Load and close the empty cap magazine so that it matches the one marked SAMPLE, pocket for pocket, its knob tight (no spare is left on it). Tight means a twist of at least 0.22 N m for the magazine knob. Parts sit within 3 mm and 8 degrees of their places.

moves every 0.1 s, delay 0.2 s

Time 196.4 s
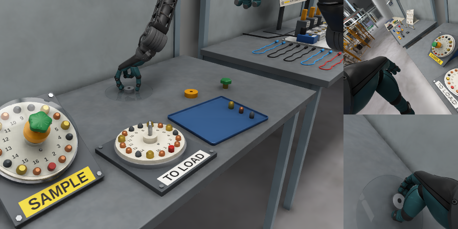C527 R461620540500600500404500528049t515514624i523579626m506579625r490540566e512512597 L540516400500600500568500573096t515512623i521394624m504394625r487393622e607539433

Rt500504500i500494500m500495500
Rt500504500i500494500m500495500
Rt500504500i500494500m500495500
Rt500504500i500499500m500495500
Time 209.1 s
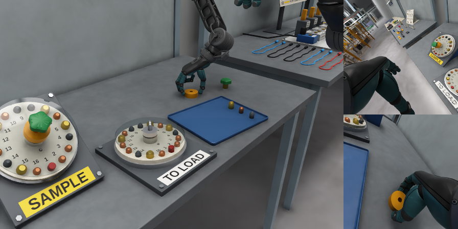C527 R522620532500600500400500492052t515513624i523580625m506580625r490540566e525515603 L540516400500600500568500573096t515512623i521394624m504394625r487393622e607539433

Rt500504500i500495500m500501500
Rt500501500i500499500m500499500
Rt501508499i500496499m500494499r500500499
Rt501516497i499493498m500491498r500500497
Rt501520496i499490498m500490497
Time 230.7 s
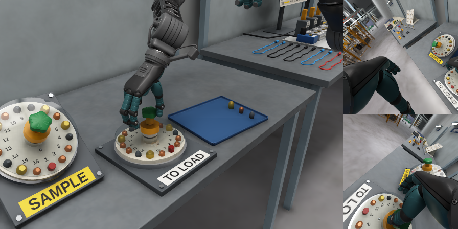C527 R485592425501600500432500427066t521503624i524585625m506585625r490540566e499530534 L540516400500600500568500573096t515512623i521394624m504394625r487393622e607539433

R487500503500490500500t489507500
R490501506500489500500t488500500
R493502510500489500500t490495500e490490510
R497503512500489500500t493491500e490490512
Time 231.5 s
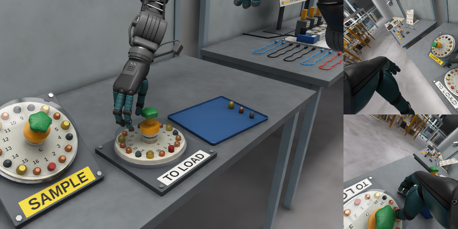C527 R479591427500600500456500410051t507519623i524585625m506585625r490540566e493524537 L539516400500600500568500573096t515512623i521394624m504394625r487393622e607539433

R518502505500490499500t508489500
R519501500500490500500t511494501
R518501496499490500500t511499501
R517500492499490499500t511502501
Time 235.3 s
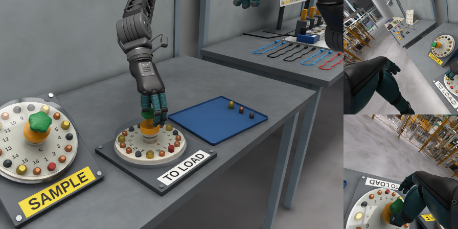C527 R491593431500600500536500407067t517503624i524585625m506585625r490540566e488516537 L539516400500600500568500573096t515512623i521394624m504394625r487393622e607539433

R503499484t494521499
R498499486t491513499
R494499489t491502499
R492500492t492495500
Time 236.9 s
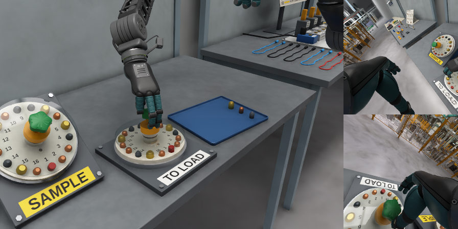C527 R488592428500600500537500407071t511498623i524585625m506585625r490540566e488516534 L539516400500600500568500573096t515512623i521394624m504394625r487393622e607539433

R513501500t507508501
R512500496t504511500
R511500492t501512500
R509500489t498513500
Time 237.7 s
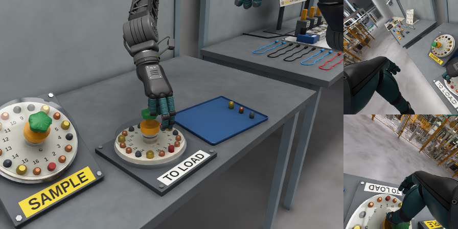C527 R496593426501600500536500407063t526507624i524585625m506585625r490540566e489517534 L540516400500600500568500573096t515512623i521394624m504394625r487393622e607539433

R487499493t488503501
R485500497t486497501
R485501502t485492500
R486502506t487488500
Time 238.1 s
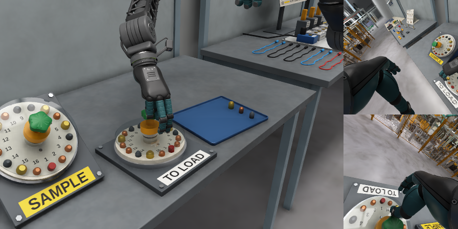C527 R494592422501600499536499407048t521522624i524585625m506585625r490540566e489518529 L540516399500600500568500573096t515512623i521394624m504394625r487393622e607539433

R489503510t492484500
R492503512t498483500
R497503513t503484500e496496509
R500502514t506487500
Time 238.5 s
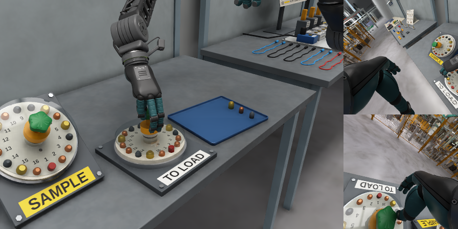C527 R488592423500600499536499407053t505517623i524585625m506585625r490540566e489517529 L539516399500600500568500573096t515512623i521394624m504394625r487393622e607539433

R495502514t509490501
R487502514t511495501
R492501515t509500501
R507499518t504506501
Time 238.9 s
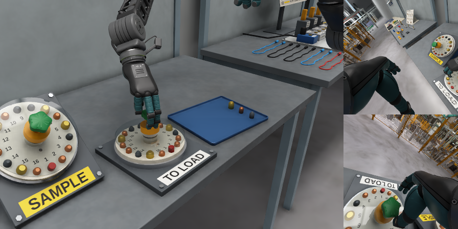C527 R486593428500600500537499407068t510502624i524585625m506585625r490540566e488516533 L540516400500600500568500573096t515512623i521394624m504394625r487393622e607539434

R514500516t501508500
R509501508
Rt499503500
hold
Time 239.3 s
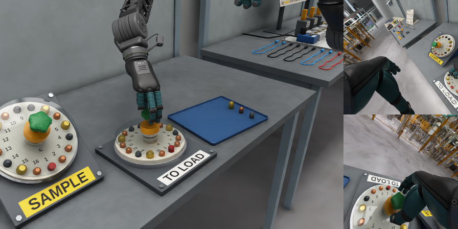C527 R488593435500600500536499407062t516507624i524585625m506585625r490540566e487515540 L540516400500600500568500573096t515512623i521394624m504394625r487393622e608539434

Rt500503500i500498500m500498500
R500499500t500505500i500495500m500495500
R499499500t500505500
R499499500500494500500t500505500i500495500m500495500
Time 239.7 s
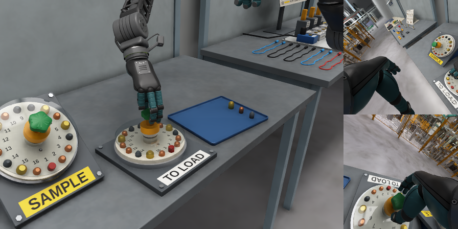C527 R488593435501600500536499407058t515510624i524584625m506584625r490540566e487515540 L540516400500600500568500573096t515512623i521394624m504394625r487393622e608539434

R499499500500485500500t500504500i500495500m500495500
R500499499500479500500t500504500i500495500m500495500
R500500499500478500500t500504500i500495500m500495500
R500501500500478500500t500504500i500495500m500495500
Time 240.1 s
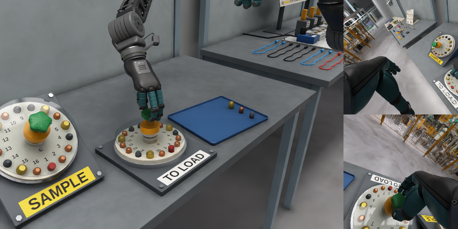C527 R488592435500600499549499413046t515516624i524577625m506577625r490540566e487515539 L540516400500600500568500573096t515512623i521394624m504394625r487393622e608539434

R500500500500478500500t500504500i500495500m500495500
R500499499500484500500t500499500i500499500m500495500
Rt500508499i499495499m500496499r500500499
Rt501523494i499489497m500492496r500500497
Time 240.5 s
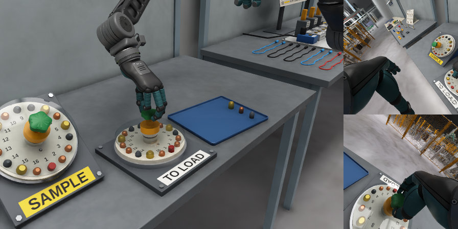C527 R488592434501600499574499432038t516519625i524572626m506572626r490540566e488516531 L540516400500600500568500573096t515512623i521394624m504394625r487393622e608539434

R500500501t502535489i498483495m500486494
R500500500501508500500t502535488i498483495m500485494r500500497
R501500500500519500500t503535488i498481495m500484494r500500497
R501499500500525500500e494496522
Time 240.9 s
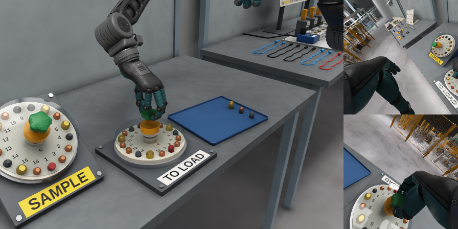C527 R488593434501600500575499434035t515521624i524571625m506570625r490540563e488516530 L540516400500600500568500573096t515512623i521394624m504394625r487393622e608539434

R500500501500527500500r500500497
R500500500500528500500t506535488
R500500500500528500500r500501497
R500500500500524500500
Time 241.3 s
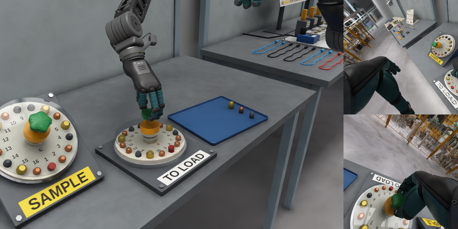C527 R488593435501600500546500411034t513521624i524571625m507571625r490541560e487515537 L540516400500600500568500573096t515512623i521394624m504394625r487393622e607539433

R501500500500520500500
R501500500500517500500t506535488r500501498
R501500500500517500500
R501500500500517500500
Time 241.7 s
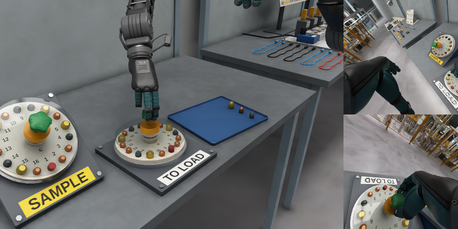C527 R488593435500600500515500401034t513521624i524571625m507571625r490542557e486515543 L539516400500600500568500573096t515512623i521394624m504394625r487393622e607539433

R501500500500516500500
R501500500500516500500t507535488r500501500
R501500500500517500500
R501500500500517500500
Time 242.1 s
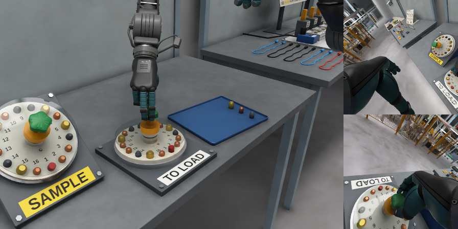C527 R488593435500600500491500400034t513521624i524571625m507570625r490542556e488517545 L539516400500600500568500573096t515512623i521394624m504394625r487393622e607539433

R501500500500517500500
R501499500500517500500t508535488
R501499500500516500500
R501500500500516500500
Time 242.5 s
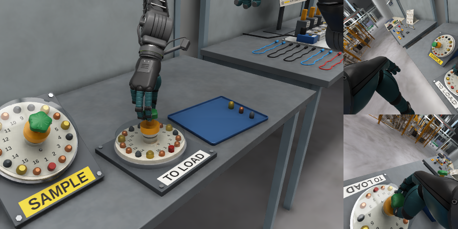C527 R488593435501600500467500405034t514521624i524571625m507571625r490543556e491521546 L540516400500600500568500573096t515512623i521394624m504394625r487393622e607539433

R501500500500517500500
R501499500500517500500e508508495
R502499500500517500500
R502500500500517500500
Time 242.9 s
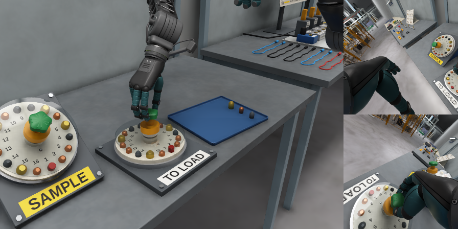C527 R488593435501600499446500416034t515521624i524571625m507571625r490543556e495526546 L540516400500600500568500573096t515512623i521394624m504394625r487393622e607539433

R501500500500517500500
R501499500501516500500
R501499500501516500500
R501499500500517500500
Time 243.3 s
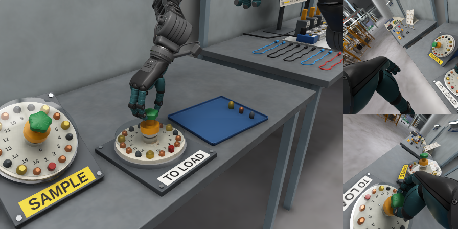C527 R488593435500600499428500431034t514522624i524571625m507571625r490543556e499530544 L540516400500600500568500573096t515512623i521394624m504394625r487393622e607539433

R501499500500517500500t509535488m499483494
R501500500501514500500
R501499500501510500500
R501499500501507500500
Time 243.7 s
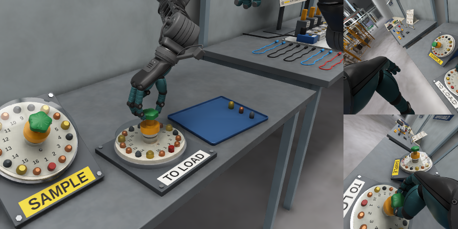C527 R488593435500600499414500449034t514522624i525571625m507571625r490543556e503533540 L540516400500600500568500573096t515512623i521394624m504394625r487393622e607539433

R501499500500506500500t511534487i497480494
R501499500500506500500e501501494
R501499500500507500500
R501499499501506499500
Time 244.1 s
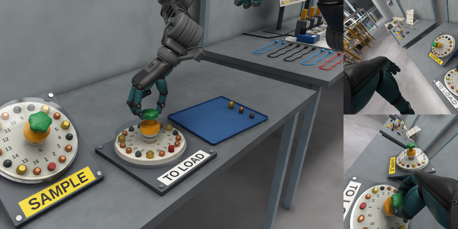C527 R488593435500600499410500457034t514522624i525571625m507571625r490543556e505535538 L540516400500600500568500573096t515512623i521394624m504394625r487393622e607539433

R501499499501506499500
R501499499500506500500
R501499500500507500500t512534487i496480494m498482493
R501499500500507500500
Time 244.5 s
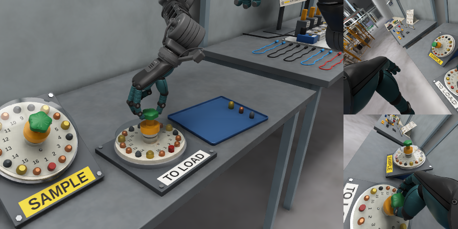C527 R488593435500600500406500465034t514522624i525571625m507571625r490543556e506535536 L539516400500600500568500573096t515512623i521394624m504394625r487393622e607539433

R501499499500507499500
R501499500500506499500
R500500500500500500500
hold
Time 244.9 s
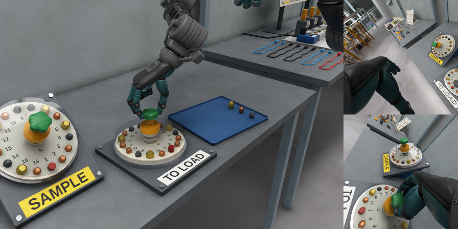C527 R488593435500600499404500473034t514522624i524571625m505571625r490543556e507536534 L539516400500600500568500573096t515512623i521394624m504394625r487393622e607539433

R500500500500499500500
hold
Rt512535487m500484494
Rt510530490i497483495m500486495
Rt505513497i499493498m500494498
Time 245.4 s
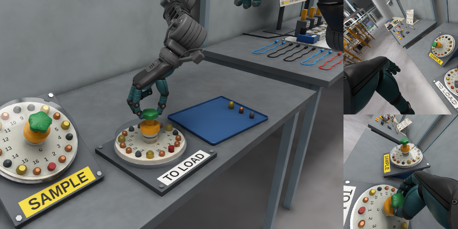C527 R488593435500600499405500470034t515522624i524571625m505570625r490543556e507536535 L540516400500600500568500573096t515512623i521394624m504394625r487393622e607539433

Rt500499500i500501500m500501500
Rt500497500i500503500m500503500
Rt501496500i500504500m500504500
Rt501487500i500514500m500514500r500498504
Rt501486500m501515500r500499505
Rt500491500i499509500m501510500r500499505
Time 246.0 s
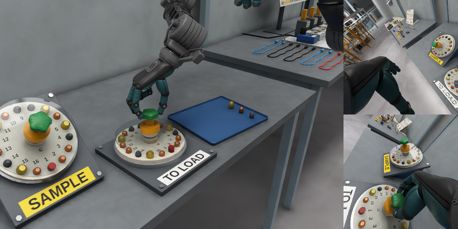C527 R488593435500600499404500471040t515518624i524575625m505573625r490543556e507536534 L540516400500600500568500573096t515512623i521394624m504394625r487393622e607539433

Rr500499505
Rr500499505
R500499500r500499504
R500491500
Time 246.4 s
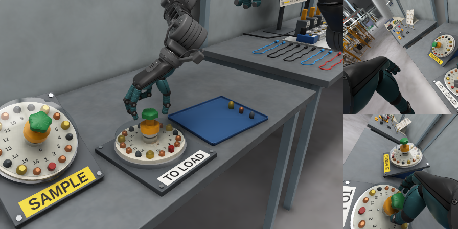C527 R488593435500600499404500471066t515506624i524587626m506587625r490541562e507536534 L540516400500600500568500573096t515512623i521394624m504394625r487393622e607539433

R500480500
R501469500
R502463502
R508461507e491494504
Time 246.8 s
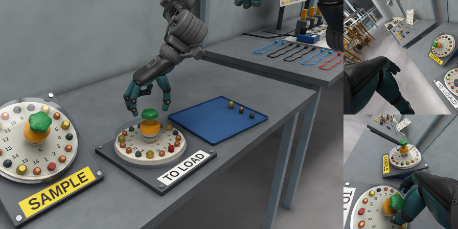C527 R488589435500600499404500471066t515506624i523587626m506587625r490540566e506536535 L540516400500600500568500573096t515512623i521394624m504394625r487393622e607539433

R515463514e493495508
R522471520e497498512
R526479523e500500514
R526486522
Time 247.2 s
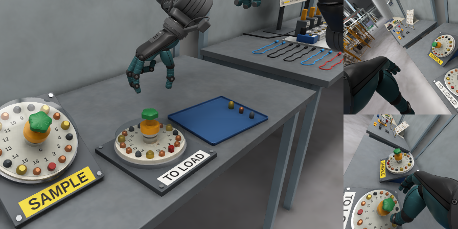C527 R491573438500600499404500471066t515506624i523587626m506587625r490540566e503534537 L539516400500600500568500573096t515512623i521394624m504394625r487393622e607539433

R522489519
R514494512
R506497505
hold
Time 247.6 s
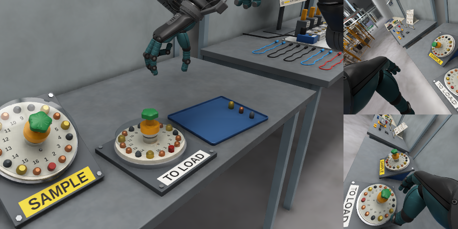C527 R501566447500600499404500471066t515506624i523587626m506587625r490540566e504534543 L540516400500600500568500573096t515512623i521394624m504394625r487393622e607539433

hold
hold
hold
hold
